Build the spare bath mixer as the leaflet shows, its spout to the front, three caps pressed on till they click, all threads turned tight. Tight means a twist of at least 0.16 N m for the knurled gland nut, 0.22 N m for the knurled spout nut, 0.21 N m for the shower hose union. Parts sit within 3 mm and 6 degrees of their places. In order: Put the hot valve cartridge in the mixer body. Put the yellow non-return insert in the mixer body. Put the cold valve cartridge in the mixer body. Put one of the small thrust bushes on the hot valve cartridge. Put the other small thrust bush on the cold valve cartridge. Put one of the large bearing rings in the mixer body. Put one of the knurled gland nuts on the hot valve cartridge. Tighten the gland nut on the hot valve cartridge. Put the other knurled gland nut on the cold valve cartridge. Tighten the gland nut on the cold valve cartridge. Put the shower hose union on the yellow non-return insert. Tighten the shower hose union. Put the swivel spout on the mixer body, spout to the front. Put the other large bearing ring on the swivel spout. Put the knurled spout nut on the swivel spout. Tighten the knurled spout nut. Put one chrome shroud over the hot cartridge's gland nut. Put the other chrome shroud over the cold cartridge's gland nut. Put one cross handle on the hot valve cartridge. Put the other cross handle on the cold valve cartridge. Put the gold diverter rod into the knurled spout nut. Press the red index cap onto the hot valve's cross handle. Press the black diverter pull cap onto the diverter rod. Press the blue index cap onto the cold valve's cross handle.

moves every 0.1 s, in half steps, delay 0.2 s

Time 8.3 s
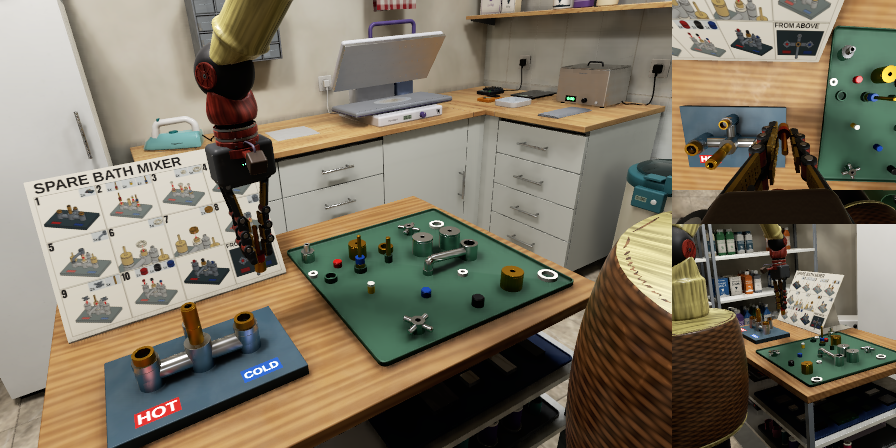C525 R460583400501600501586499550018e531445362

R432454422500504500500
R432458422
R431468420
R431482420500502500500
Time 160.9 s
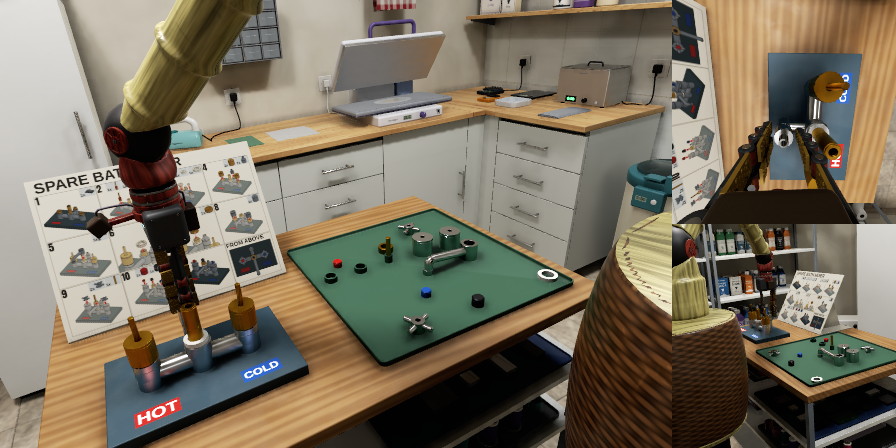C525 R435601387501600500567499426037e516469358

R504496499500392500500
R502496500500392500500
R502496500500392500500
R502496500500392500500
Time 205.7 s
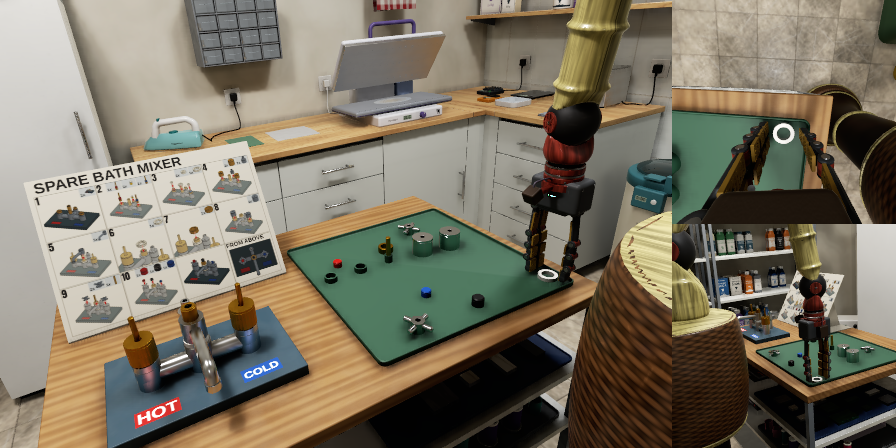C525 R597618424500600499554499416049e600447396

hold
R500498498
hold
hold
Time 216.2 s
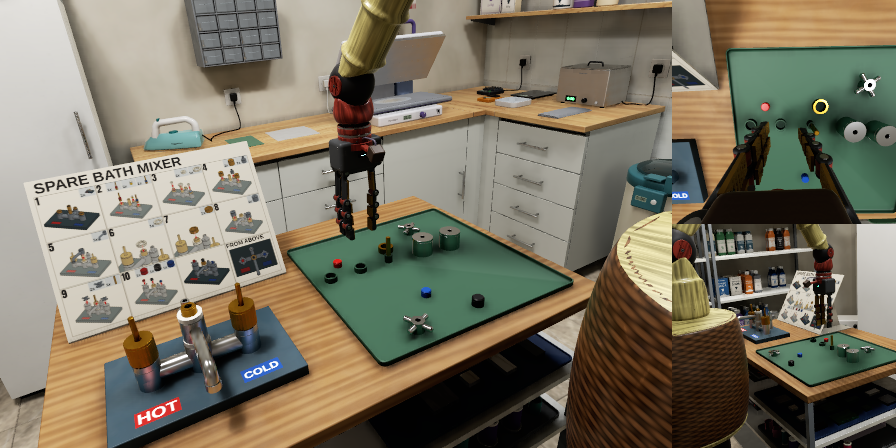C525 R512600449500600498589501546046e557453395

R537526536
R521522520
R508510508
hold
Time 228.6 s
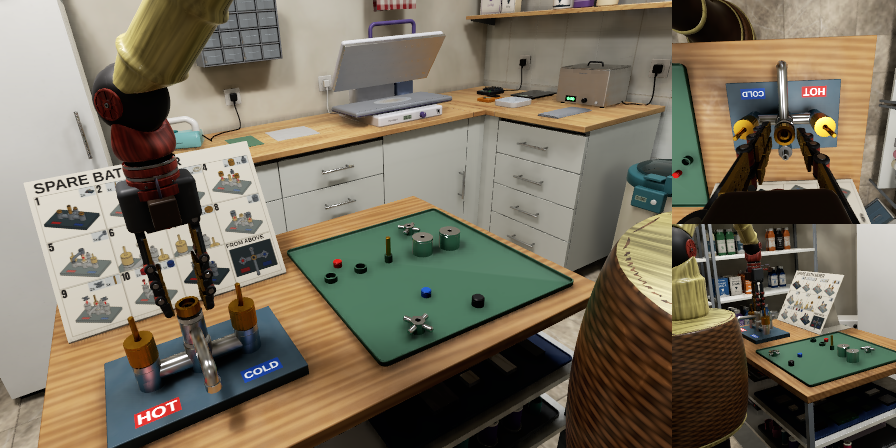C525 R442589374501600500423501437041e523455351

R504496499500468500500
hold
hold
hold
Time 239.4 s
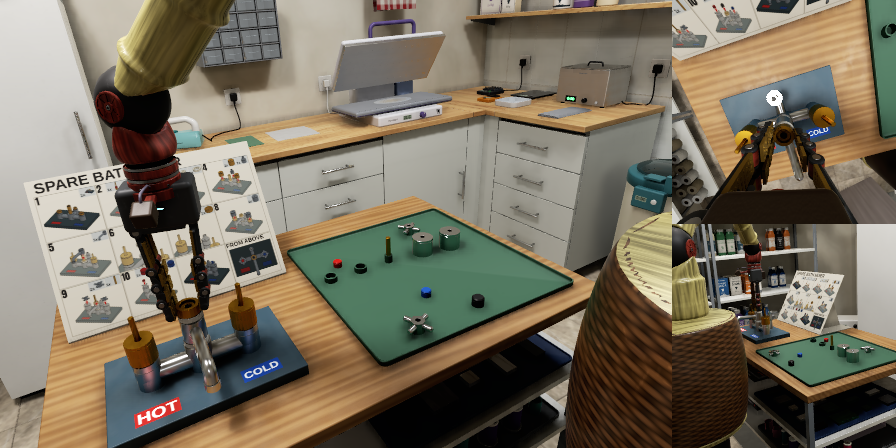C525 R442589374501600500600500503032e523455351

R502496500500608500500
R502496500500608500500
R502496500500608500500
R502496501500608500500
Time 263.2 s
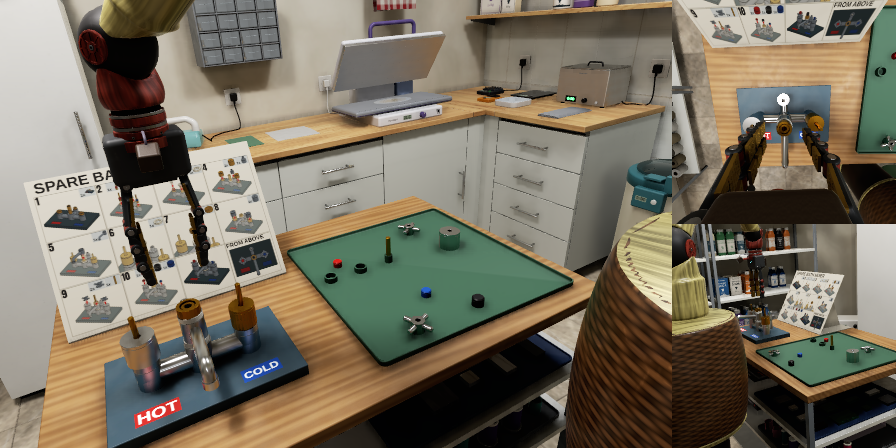C525 R445575380500600499588500547059e530446353

R589520563
R590520565
R592520564
R592518564
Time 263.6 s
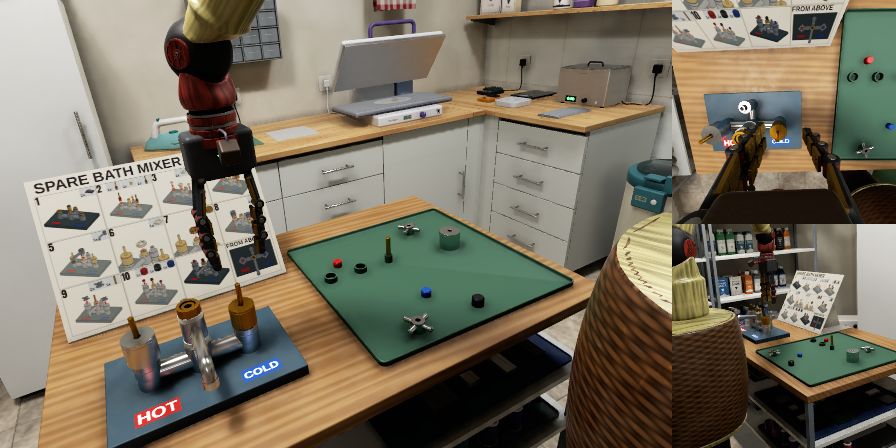C525 R464580393500600499588500547059e539442360

R591518563
R589518563
R589520563
R590520565
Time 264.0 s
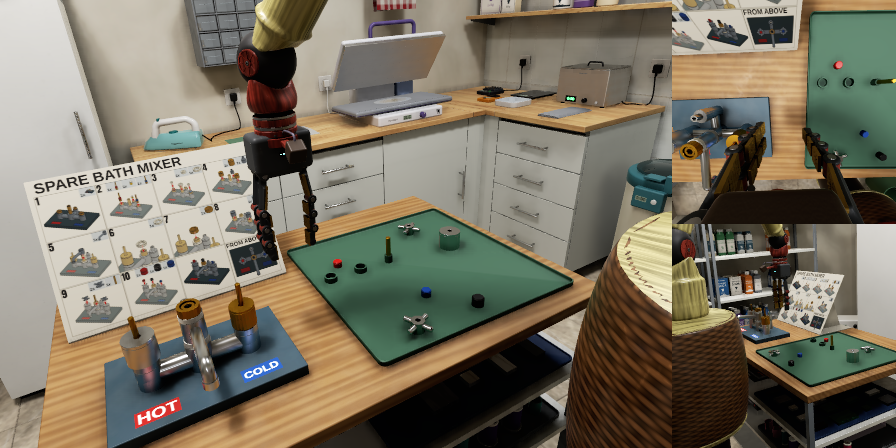C525 R482584407500600499588500547059e547440367

R590520565502502500500
R590518565
R591518563
R589520563
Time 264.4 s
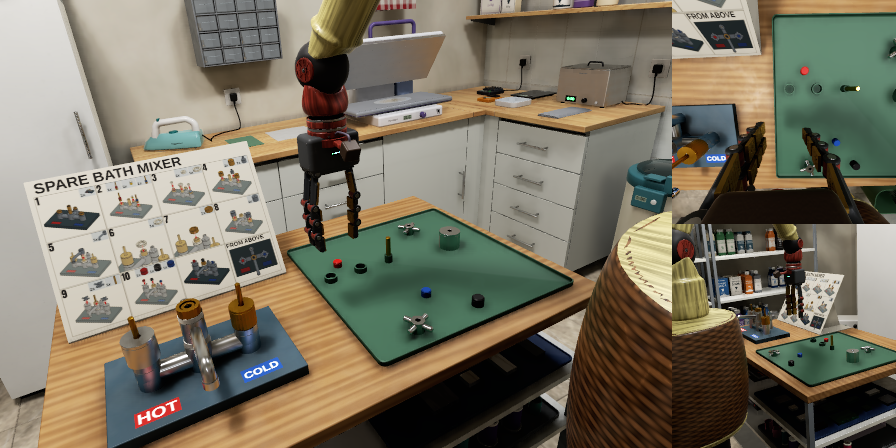C525 R501589420500600499589501546059e554440376

R589520563
R590520565
R590520565
R591520563
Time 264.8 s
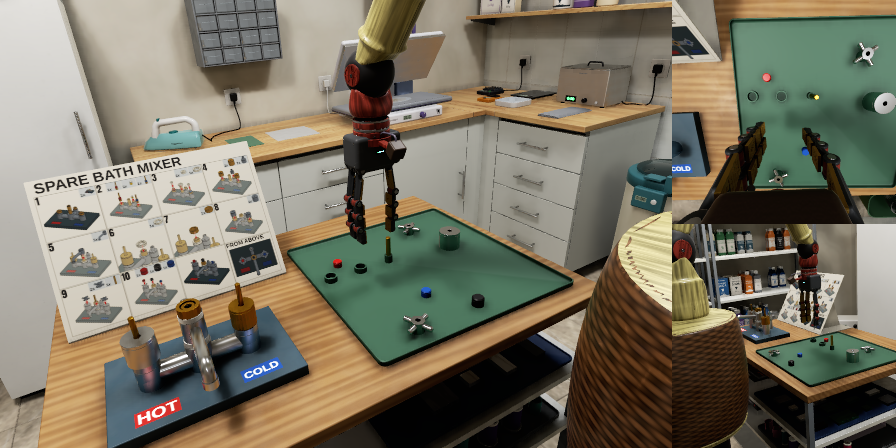C525 R519594433500600499589501546059e562442384

R589518563
R589520563
R589522563
R587522563
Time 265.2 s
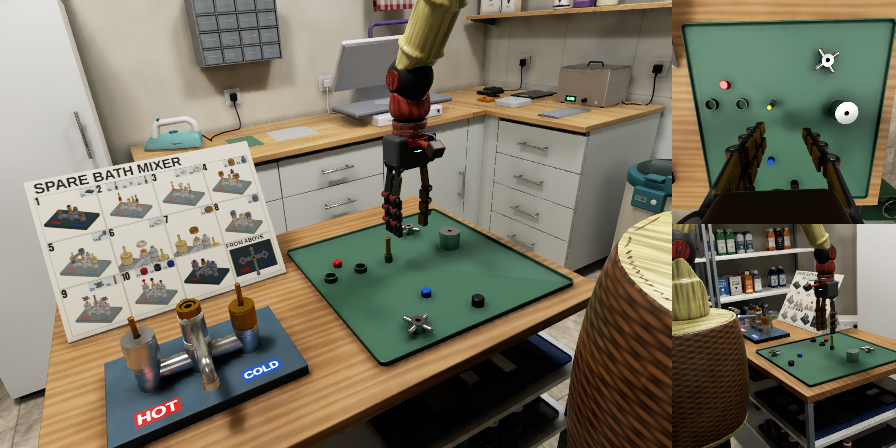C525 R538598447499600499589501546059e571445393

R577520556
R564518544
R544514531
R527512518
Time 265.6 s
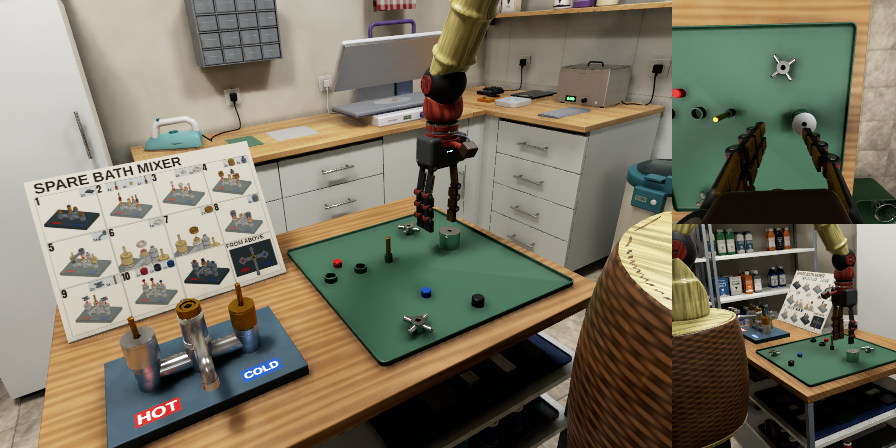C525 R555604459499600499589501546059e579450402

R512506507
hold
hold
hold
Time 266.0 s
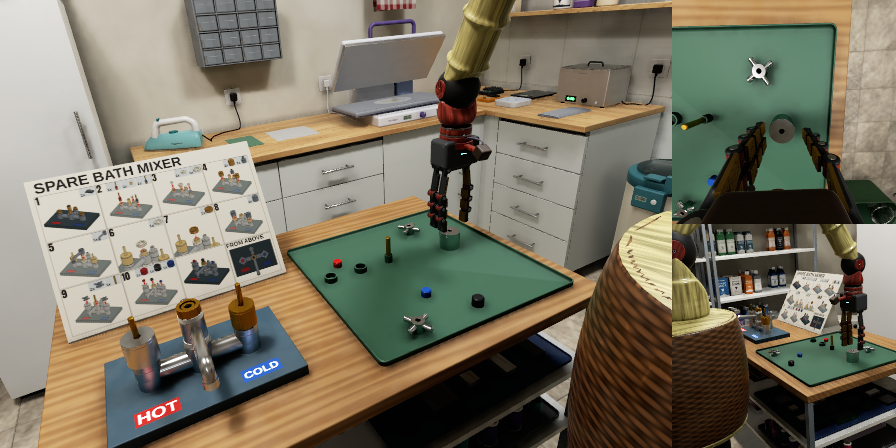C525 R560606463500600499589501546059e581452404

hold
hold
R500498498
R497498497
hold
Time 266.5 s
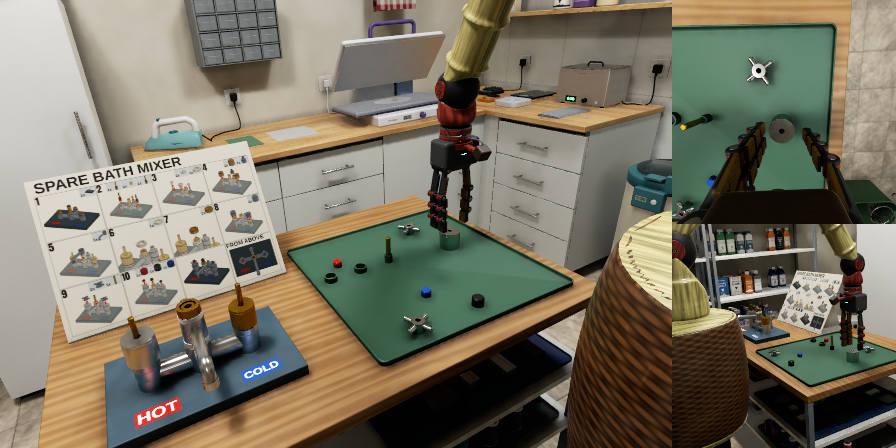C525 R560606462500600500589500546059e580452404

hold
hold
R501506498
R501516496
R499526496
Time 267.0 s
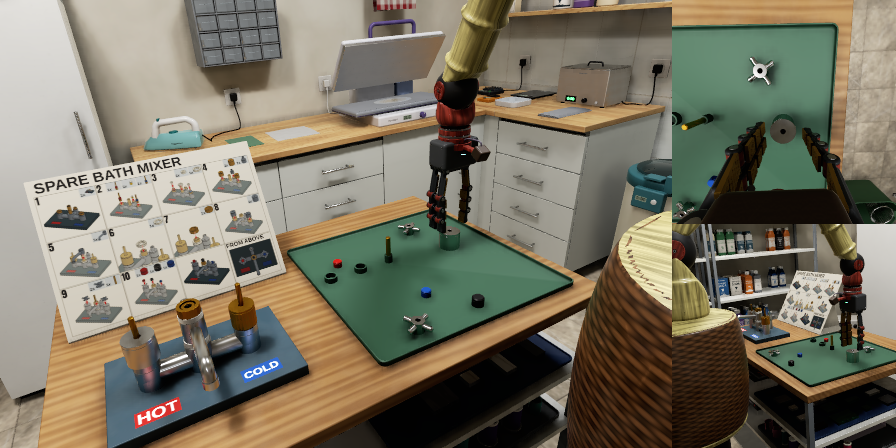C525 R559606462500600500589500546059e580452404

R500528498
R501526498
R501516498500500500472
R500506500
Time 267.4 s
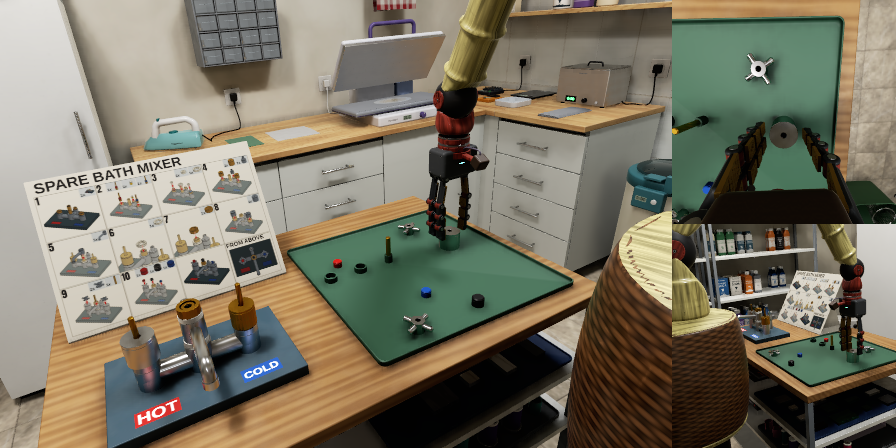C525 R559613462500600499589500546059e579456406

hold
hold
hold
R501498498
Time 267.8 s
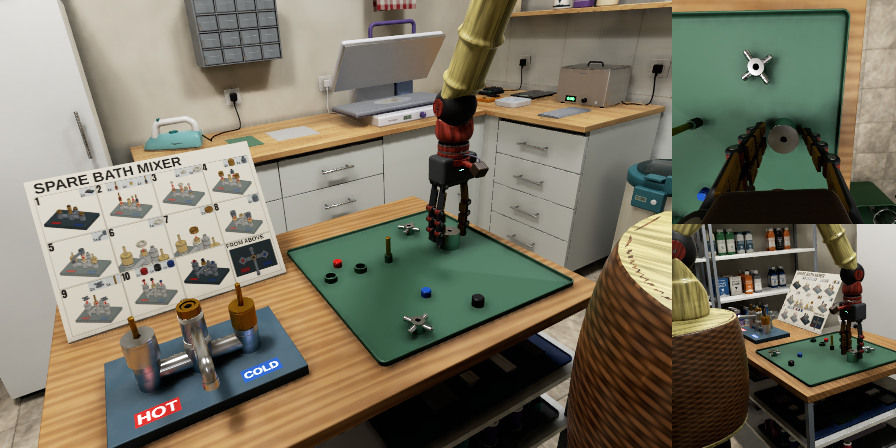C525 R559614462500600499589500546055e579457407

hold
hold
hold
R501486498
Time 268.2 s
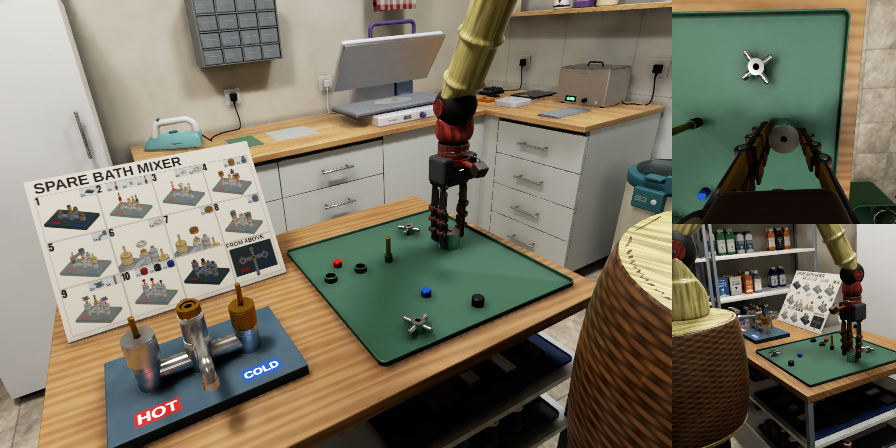C525 R559614462500600499589500546044e579457407

R499476496
R485464487
R466458471
R445456451
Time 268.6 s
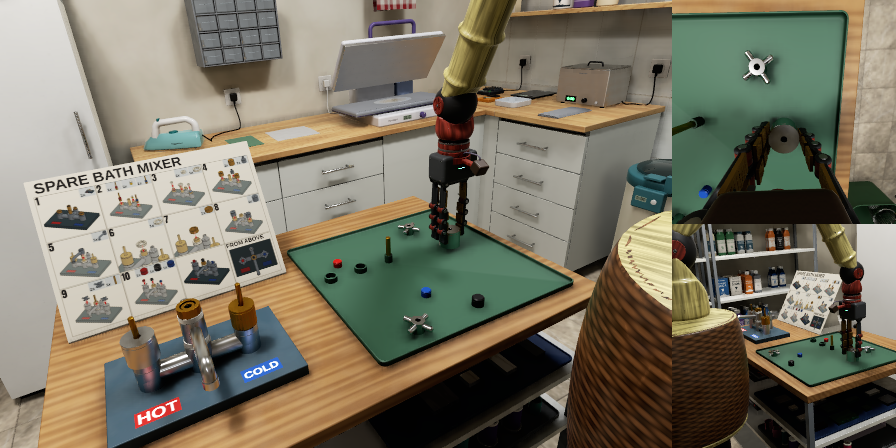C525 R559612462500600499589500546044e579455405

R428456439
R420458433
R418460433
R420464433
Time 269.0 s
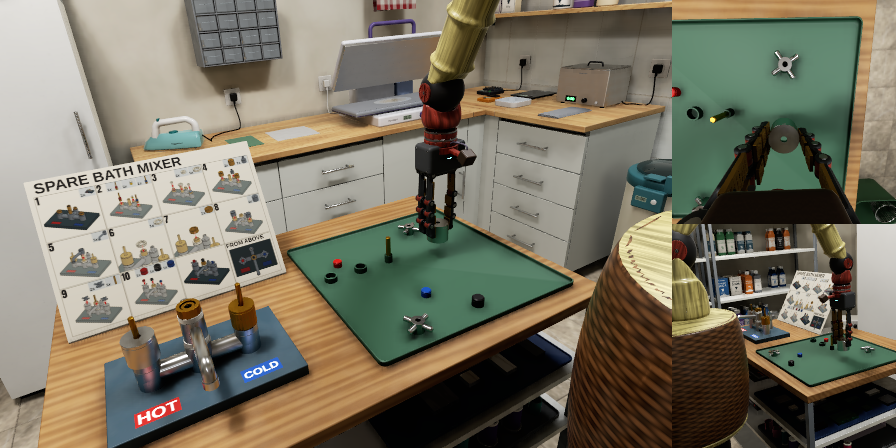C525 R546603452501600500589500546044e572447395

R421464435
R421464435
R421464435
R420464433
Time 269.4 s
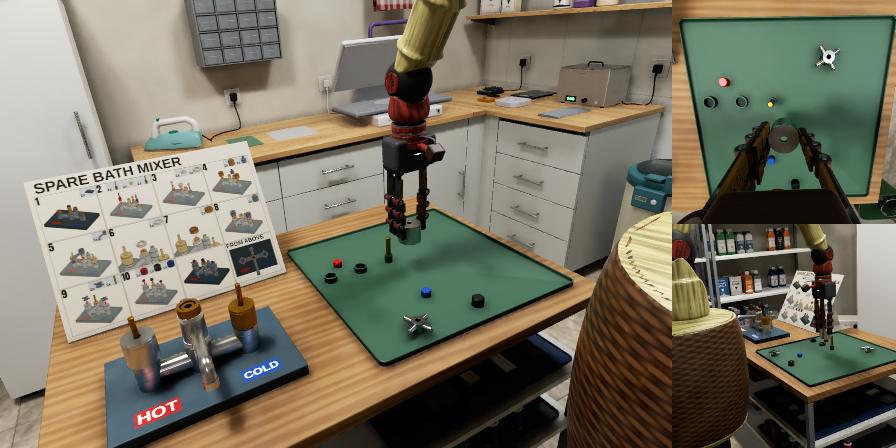C525 R529596438501600500589499546044e564442385

R420464433
R420462433
R423464434
R423464434
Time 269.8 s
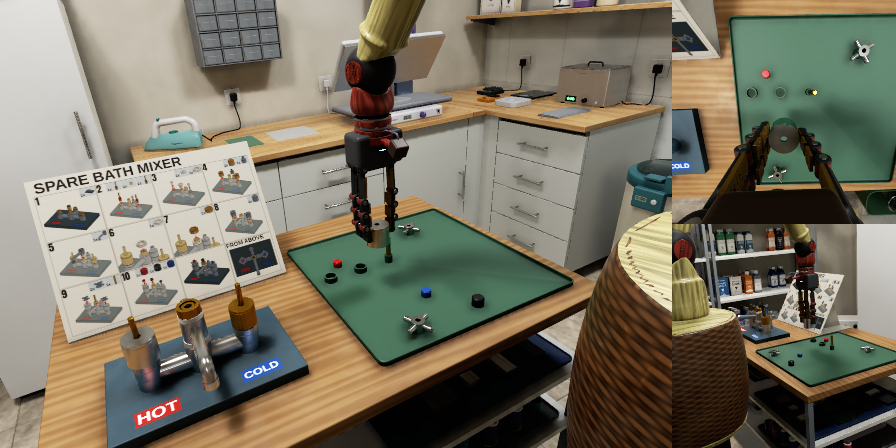C525 R511589425501600500589499546044e557438375

R421464435
R419464435
R419464435
R422464432
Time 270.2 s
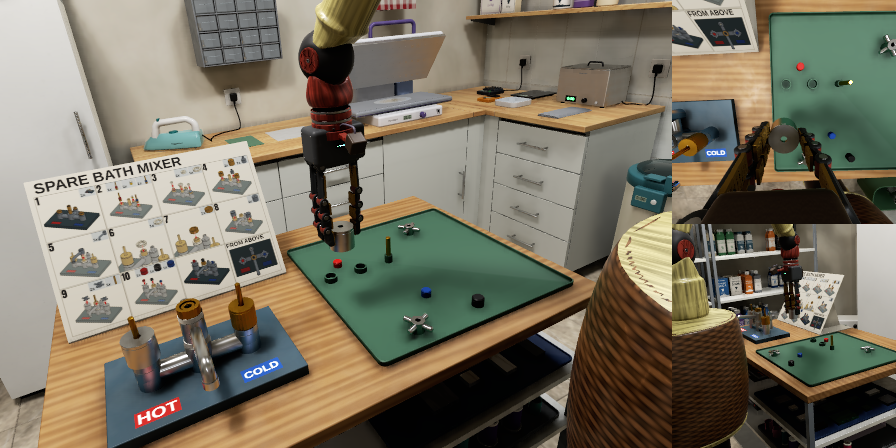C525 R494582411501600500589499546044e551436367

R422464432
R420468433
R421478435
R425498438
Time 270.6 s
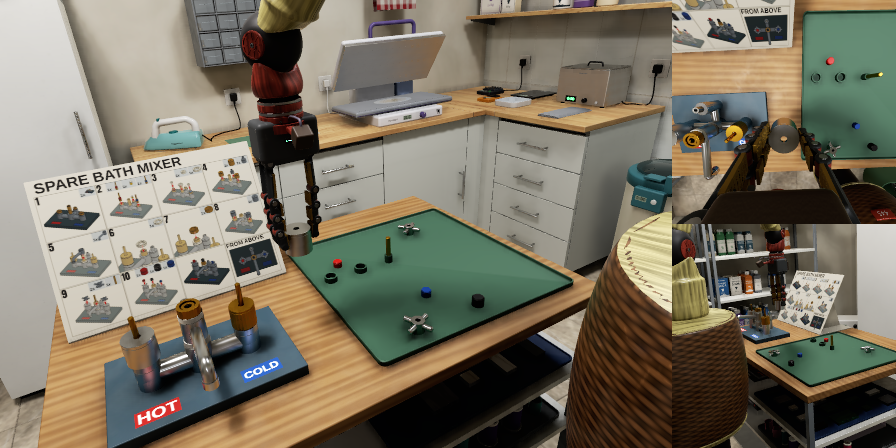C525 R477576397501600500589499546044e545436359

R433518444
R453540458
R472552476
R489546490
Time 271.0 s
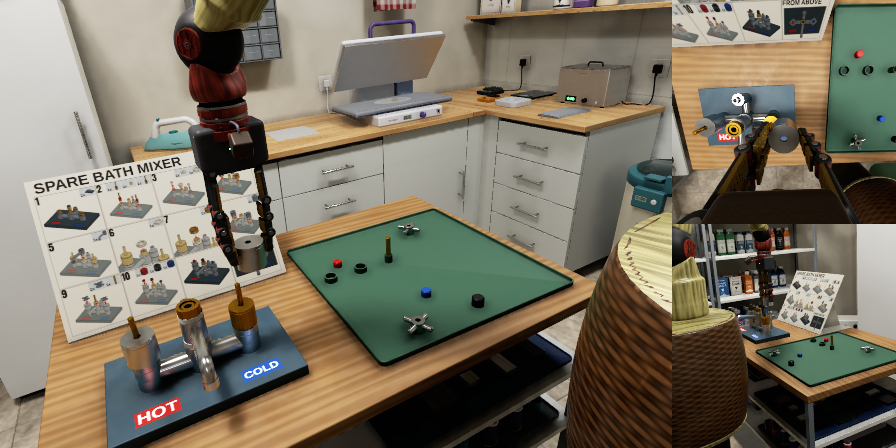C525 R461577385501600500589499546044e536442355

R499530496
R504512499
hold
hold
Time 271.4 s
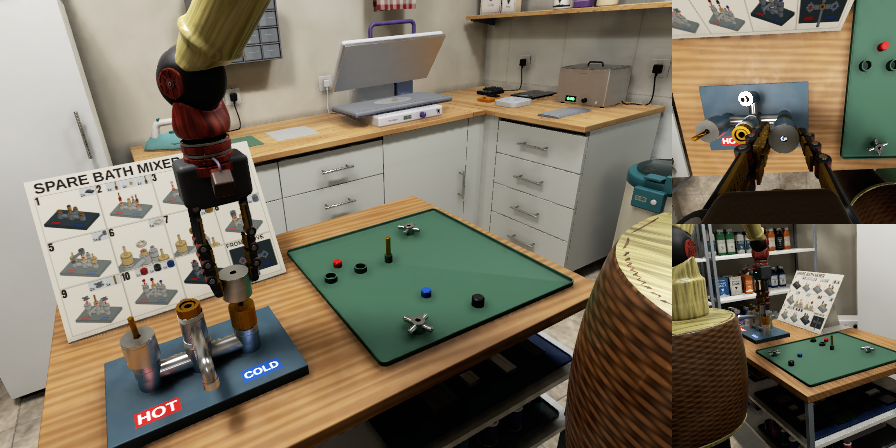C525 R458586383501600500589499546044e532446355

hold
hold
hold
R504496501
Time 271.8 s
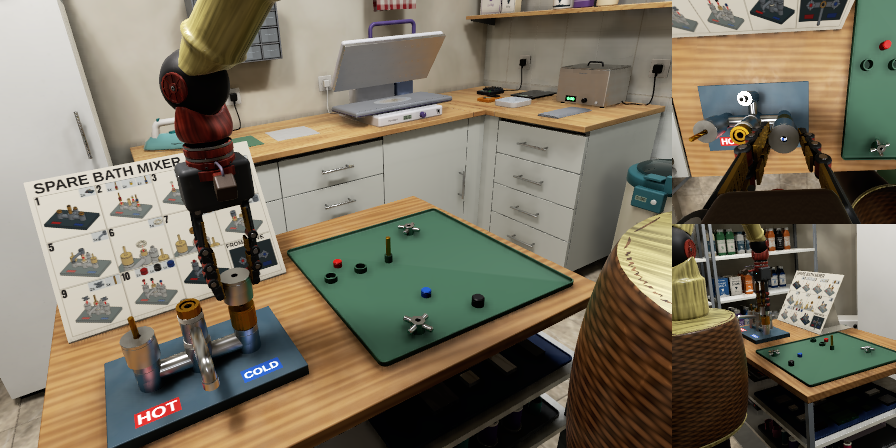C525 R458587383501600500589500546044e532447355

hold
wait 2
R504496499
R504498499
R503500497
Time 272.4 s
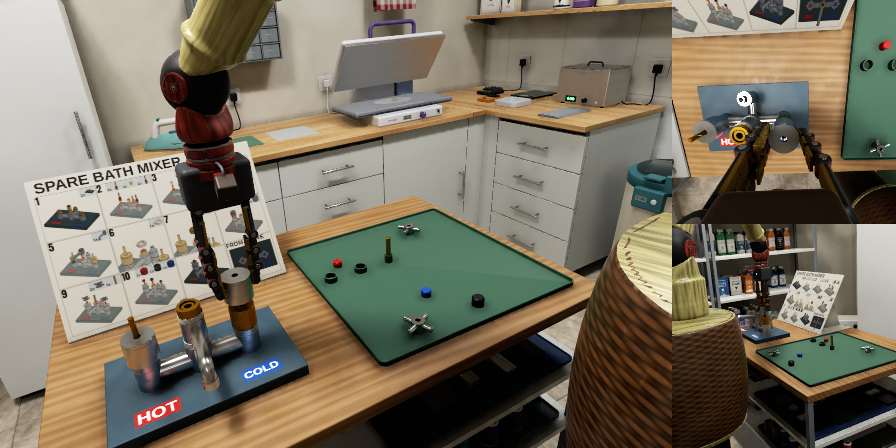C525 R458587383501600500589500546044e532447355

R503500497
R503502497
R504504499
R504504499
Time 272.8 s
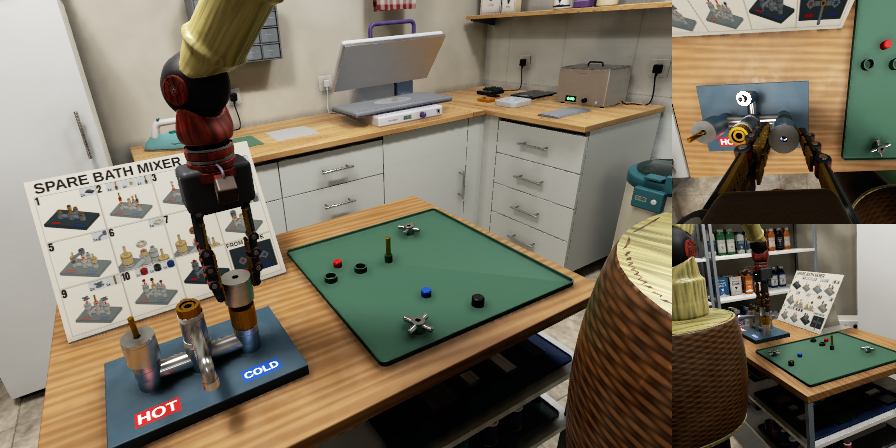C525 R459588383501600500589500546044e532447355

R504502499
R504500499
R504500499
R502500500
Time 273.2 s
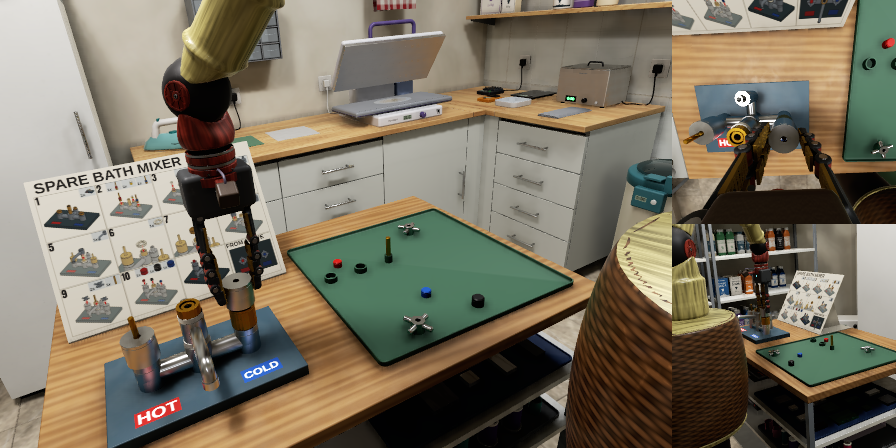C525 R459589383501600500589500546044e531448355

R502500500
R504502499
R504502499
R504504499
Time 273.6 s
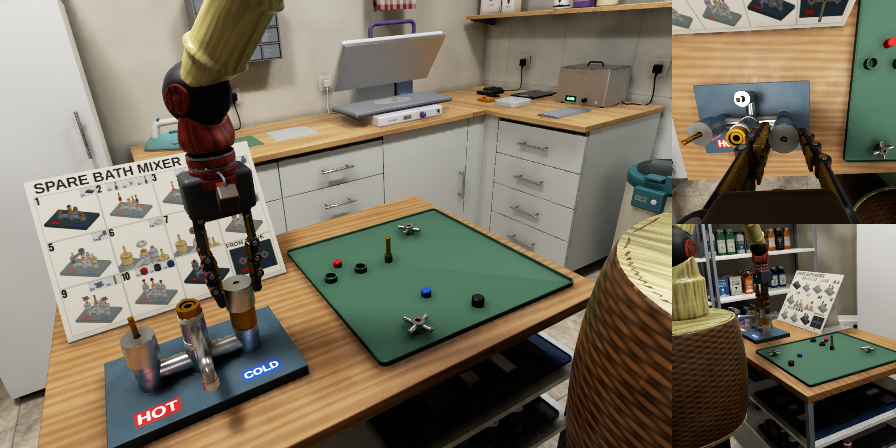C525 R459590383501600500589500546044e531448355

R502504500
R502506500
R502506500
R504508499
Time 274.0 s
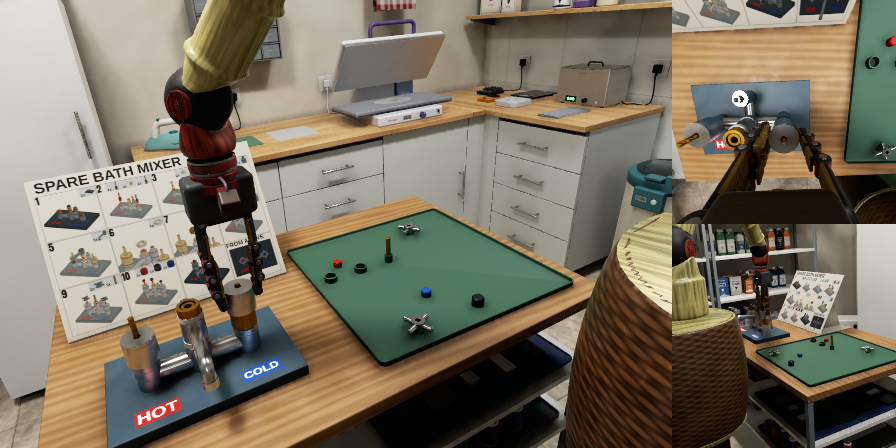C525 R459592383501600500589500546044e530449356

R504508499
R504506499
R504506499
R504508499
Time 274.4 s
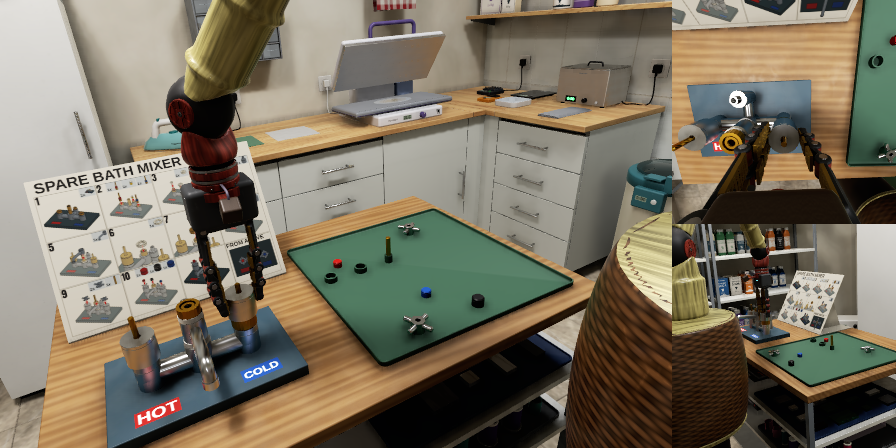C525 R459594383501600500589500546044e529451356

R504508499
R504506499
R504506499
R502506500
